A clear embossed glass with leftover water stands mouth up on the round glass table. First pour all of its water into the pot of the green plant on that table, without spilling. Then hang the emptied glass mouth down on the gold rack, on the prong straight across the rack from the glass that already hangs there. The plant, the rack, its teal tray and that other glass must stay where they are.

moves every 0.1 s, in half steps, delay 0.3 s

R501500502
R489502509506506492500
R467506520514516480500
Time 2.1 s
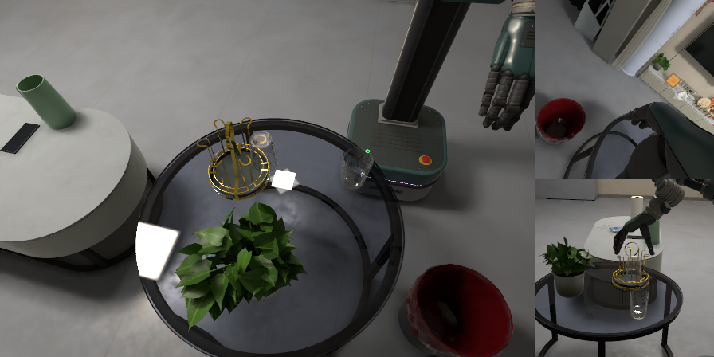C557 R601606359500600501475501403096t515488623i521606624m504606625r487607622l472604602e527545400

R450510530522526470500
R439514537528534465500
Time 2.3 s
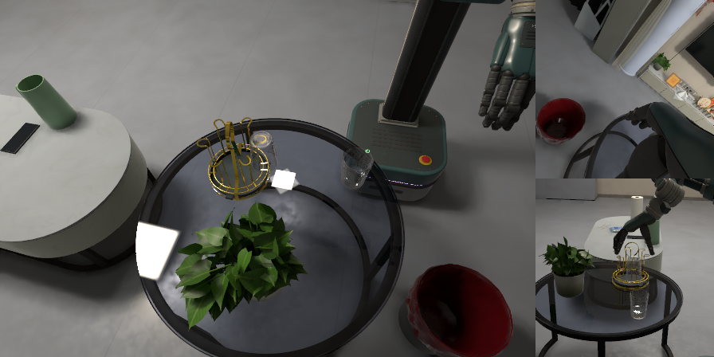C557 R600606359502600503474503404096t515488623i521606624m504606625r487607622l472604602e525546401

R438516538531540465500
R439516537531544468500
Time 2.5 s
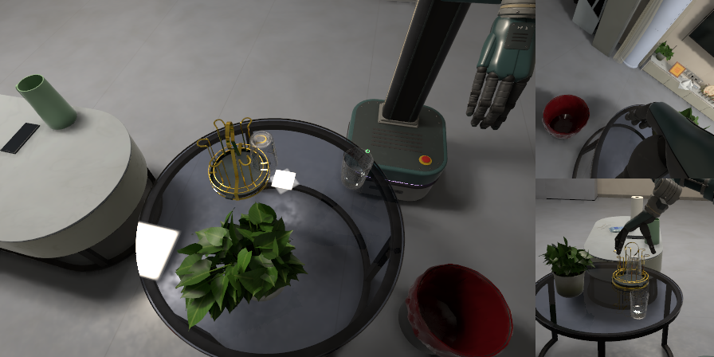C557 R595607362513599509466514407096t515488623i521606624m504606625r487607622l472604602e518549406

R444516536529548470500
R445516534529550472500
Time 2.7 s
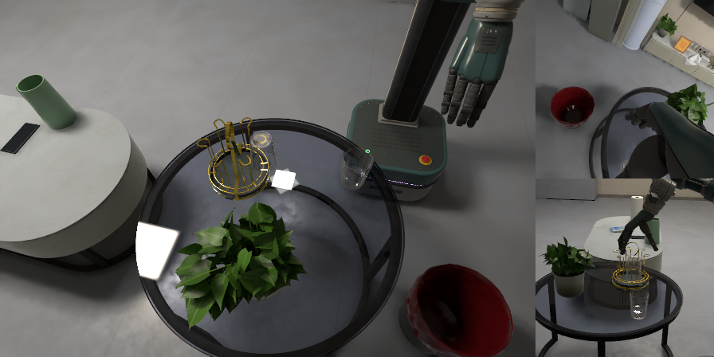C557 R589608367528594517455529415096t515488623i521606624m504606625r487607622l472604602e510553413

R447514533529552475500
R451514532529552478500e466514564
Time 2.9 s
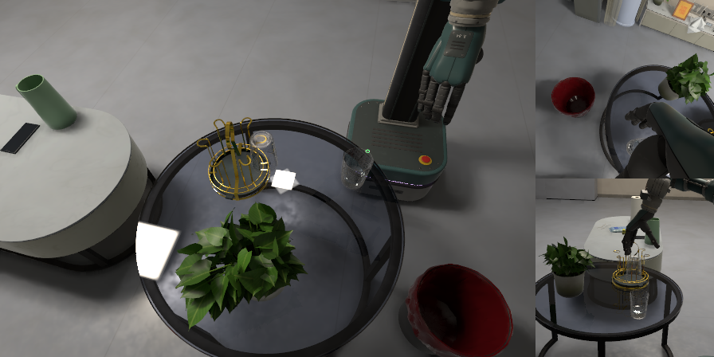C557 R583610371542588521446543428096t515488623i521606624m504606625r487607622l472604602e505557420

R454514532527554479500
R457514529526554481500
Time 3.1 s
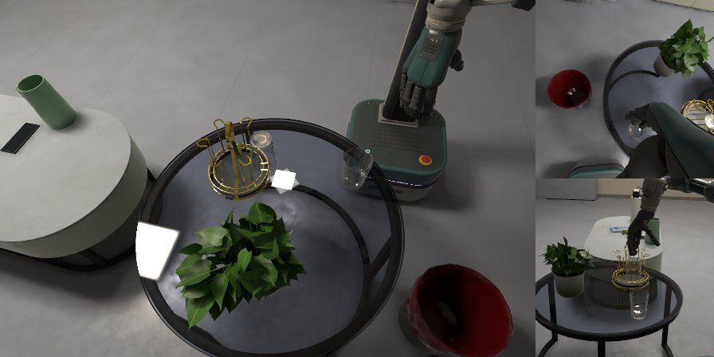C557 R578611374554581521438556445096t515488623i521606624m504606625r487607622l472604602e500560427

R458514528525554483500
R461514528525556483500
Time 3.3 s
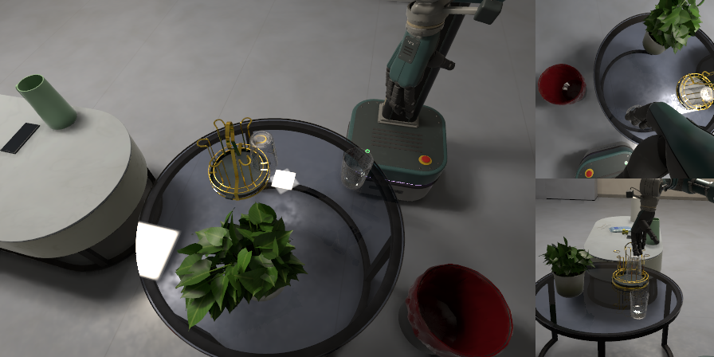C557 R573612377564575517434565464096t515488623i521606624m504606625r487607622l472604602e497561434

R461514528527556485500
R463514527525556486500
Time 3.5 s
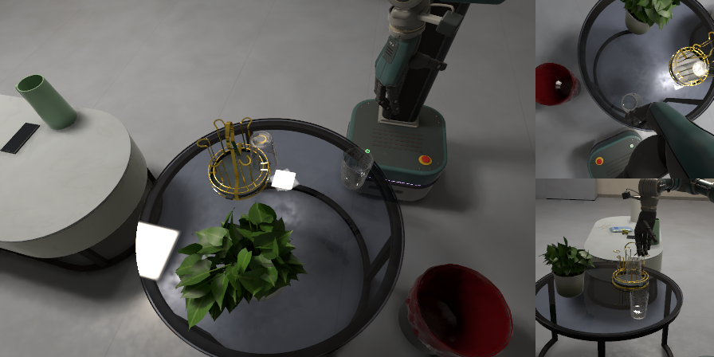C557 R569614380572569510433572484096t515488623i521606624m504606625r487607622l472604602e495563440

R467514526524556485500
R470512523524556485500
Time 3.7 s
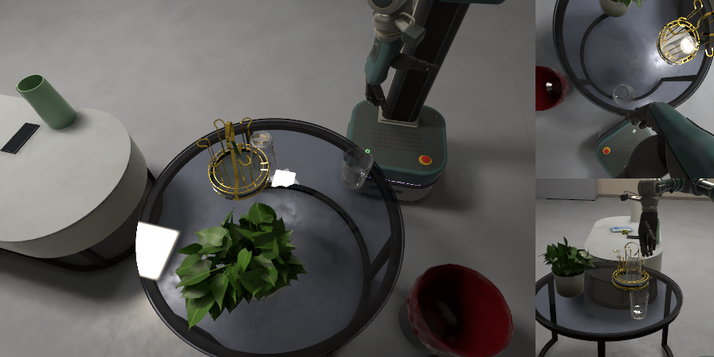C557 R565615382577564500436577505096t515488623i521606624m504606625r487607622l472604602e493565446

R470512523525556483500
R471512522525556483500
